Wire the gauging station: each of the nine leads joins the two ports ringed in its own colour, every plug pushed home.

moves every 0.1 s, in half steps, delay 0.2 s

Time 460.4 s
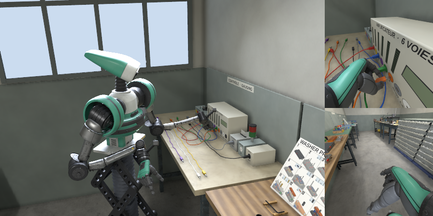C517 R482689537555580477462500407072t515488623i515606624m506543574r490540566l478539560e385668550 L587698727557581510515501401002t514466624i518443625m507455563r490457556l478459551e479670683

L508498501
L508498506
L510500502
L511500498t507476491i504522490
hold
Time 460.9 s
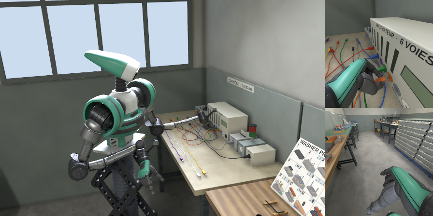C517 R482689537555580477462500407072t515488623i515606624m506543574r490540566l478539560e385668550 L587698727557581510515501401002t513466624i516443625m507455563r490457556l478459551e480670683

L511500501
hold
hold
L504498499t508476491
L500500497
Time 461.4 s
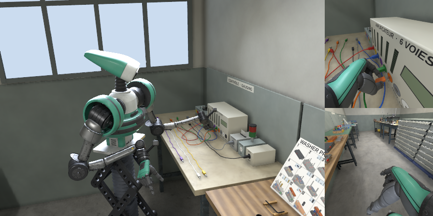C517 R482689537556580477462500407072t515488623i515606624m506543574r490540566l478539560e385668550 L588698727557582510515502401002t513466624i517443625m507455563r490457556l478459551e480670683

L502500496
L507500496
L508502501
L510502505
L510502502
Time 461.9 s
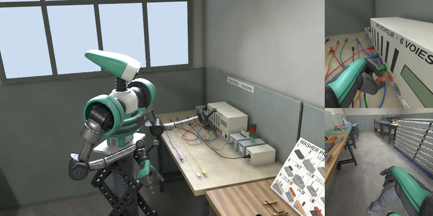C517 R483689537555580477462500407072t515488623i515606624m506543574r490540566l478539560e385668550 L587698726557581510515502401002t515466624i517443625m507455563r490457556l478459551e480670683

L511500498t508476490
hold
L506500500
hold
hold
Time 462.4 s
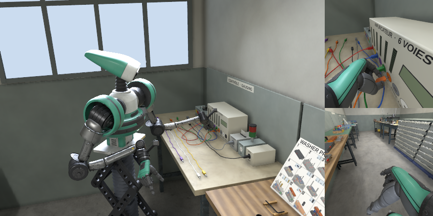C517 R483689537555580477462500407072t515488623i515606624m506543574r490540566l478539560e385668550 L588698726557581510515502401002t516466624i517443625m507455563r490457556l478459551e481670683

hold
L508502501496496498500t507471487i504527486
L513504500493492498500t509458476i508539475
L517502498490488498500t510456473i509540472e527492495
L520502499490486498500t511455473i510541473e530492495
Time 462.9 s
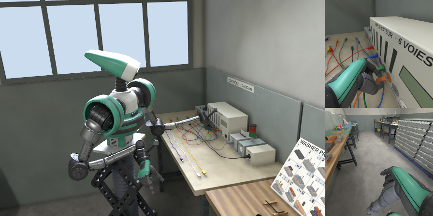C517 R482689537555580477462500407072t515488623i515606624m506543574r490540566l478539560e385668550 L589698727558581510517499402001t515465624i516443625m507455563r490457556l478459551e482669682

L518502500t511456473i510541472
hold
Lt512459475i511544471
L514504501499500498500
hold
